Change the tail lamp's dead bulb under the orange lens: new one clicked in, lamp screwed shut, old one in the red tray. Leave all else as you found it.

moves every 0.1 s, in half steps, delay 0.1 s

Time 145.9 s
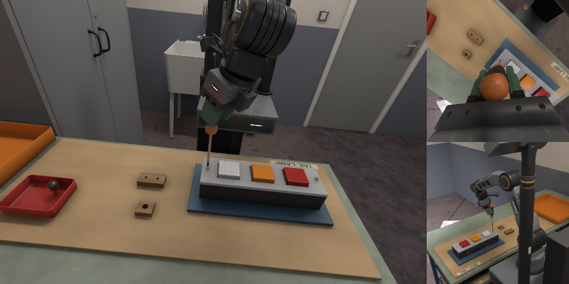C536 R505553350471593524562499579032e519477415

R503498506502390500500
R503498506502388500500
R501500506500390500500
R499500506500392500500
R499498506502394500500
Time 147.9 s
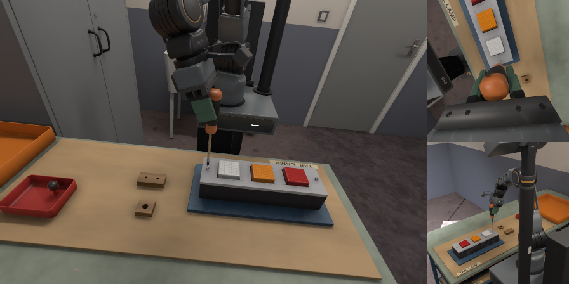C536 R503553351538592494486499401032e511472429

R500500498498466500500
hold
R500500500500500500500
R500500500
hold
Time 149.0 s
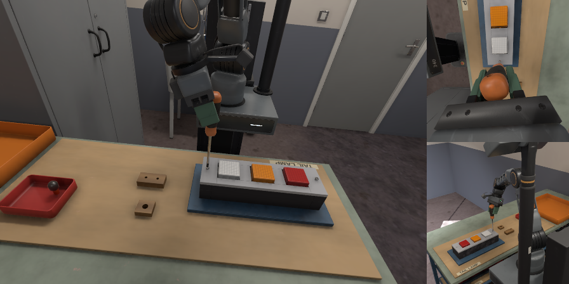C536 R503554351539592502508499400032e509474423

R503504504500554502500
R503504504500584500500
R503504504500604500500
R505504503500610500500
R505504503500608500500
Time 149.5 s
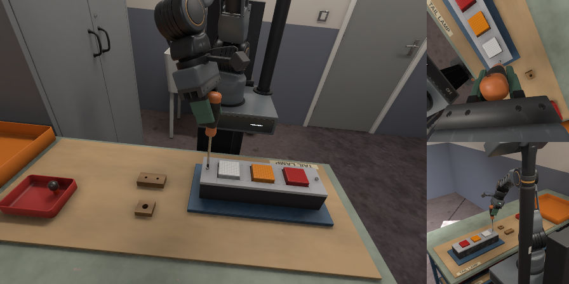C536 R503555352533592480451499413032e512470433

R504504501500598500500
R504504499500588500500
R504504499500582498500
R504504499500578498500
R504502497500576498500
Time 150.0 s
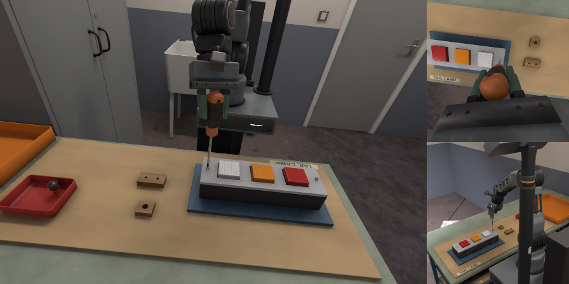C536 R504555352504592462401498484032e518468444

R504502497500576498500
R504502497500576498500
R506502497498576498500
R505502495498584498500
R503502495497596496500
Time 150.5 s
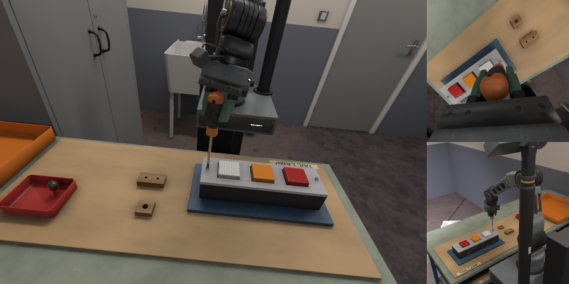C536 R505555352478592469416498554032e519468442

R503502494497604496500
R501502494498608498500
R501502494496612499500
R499502494496612499500
R497504494496612499500
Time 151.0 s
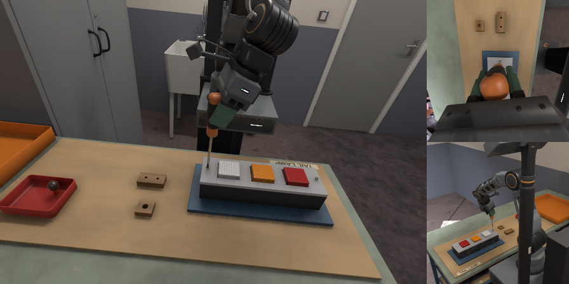C536 R506555351461592502499498600032e521472426

R497504494496612501500
R495504497496610501500
R494504497496610501500
R494504499496602501500
R496504499498584500500
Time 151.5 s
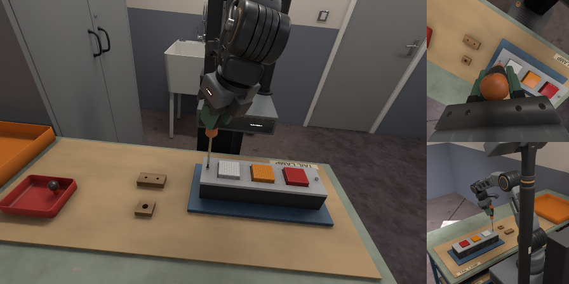C536 R505555350482592534586498551032e518479412

R498500498498556500500
R500492500498522500500
R500486500498490500500
R502488500498460500500
R502494500500434500500
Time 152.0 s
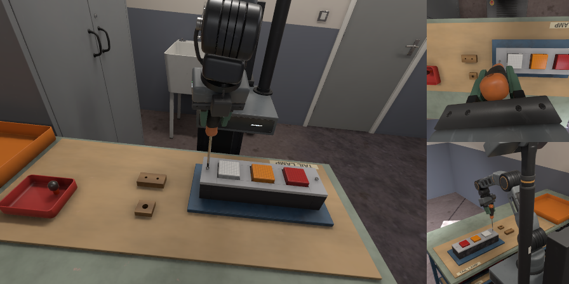C536 R505553350496592538599499514032e515480410

R504498501502410500500
R505498503500396500500
R505498503500390500500
R505498503500388500500
R503498504500388500500
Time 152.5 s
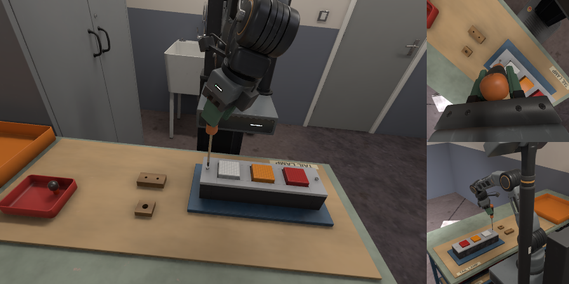C536 R505553350469593522555499583032e520476418

R501498506502390502500
R501500506502390502500
R501500506502390500500
R499498506502392500500
R497498505500400500500
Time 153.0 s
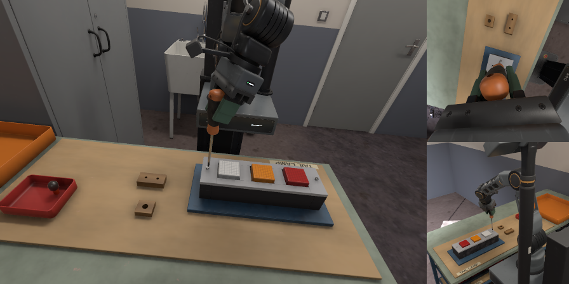C536 R506553351465592484454499589032e520469435

R496500503500408500500
R496500503502418500500
R496500503502420502500
R496498501500422502500
R494500501500422502500
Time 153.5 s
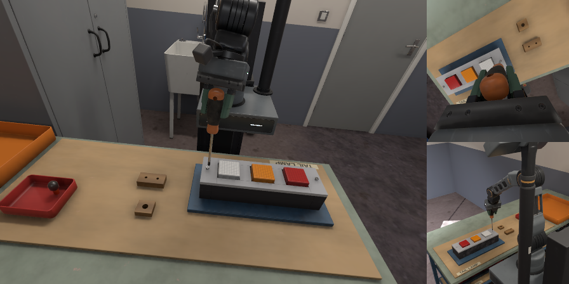C536 R505553352490593464403499525032e519468445

R494500501500420500500
R496500501502416500500
R496500499502412502500
R495502497500402502500
R497502496500394500500
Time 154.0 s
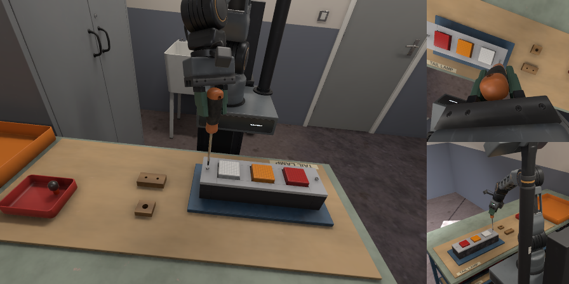C536 R504553352518593467413499450032e516468441

R497500496500390500500
R497500496500390500500
R497500496500410500500
R499500496500434500500
R500500498500464500500
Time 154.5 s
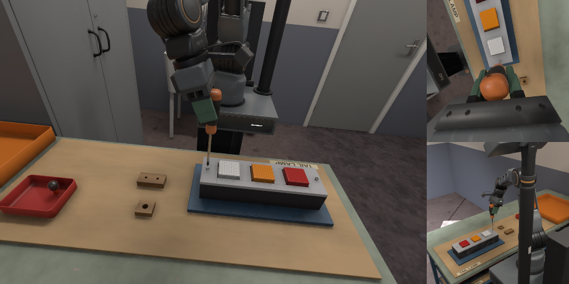C536 R503553351538592496492499400032e510473426

R500500500500488500500
hold
R500500500500500500500
hold
R500504500
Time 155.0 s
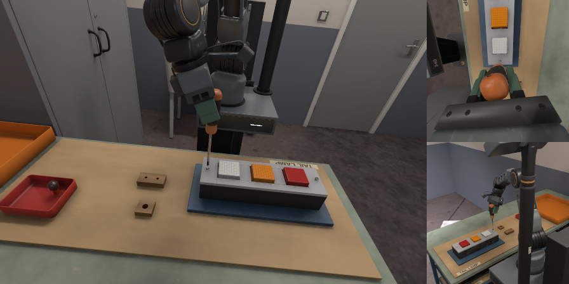C536 R503553351538592502509499400032e509474423

R500508500
R500512500
R500510500500504500500
R500506502500526500500
R501504504498552500500
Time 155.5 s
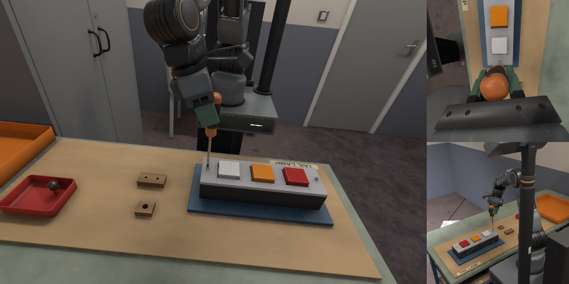C536 R503555351538592502508499400032e509474423

R503504506498580500500
R505504503500602500500
R505504503500612500500
R504504501500612500500
R504504501500600500500
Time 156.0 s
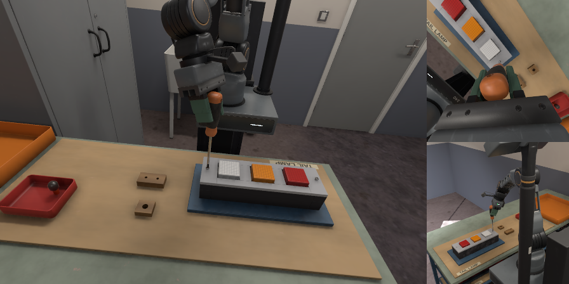C536 R504555352528592474435498424032e514470436

R504504499500588498500
R504504499500582498500
R504502497500578498500
R504502497500576498500
R504502497500576498500
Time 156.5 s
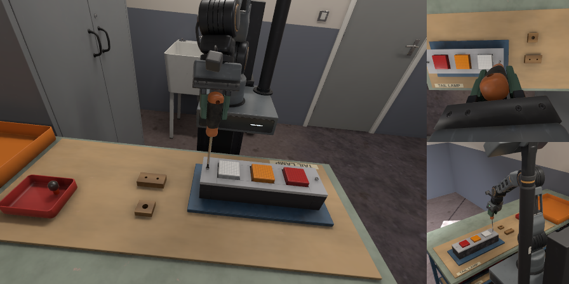C536 R505555352499592462400498498032e518468444

R506502497498576498500
R506502497498576498500
R503502495497582496500
R503502494497594496500
R503502494497604496500
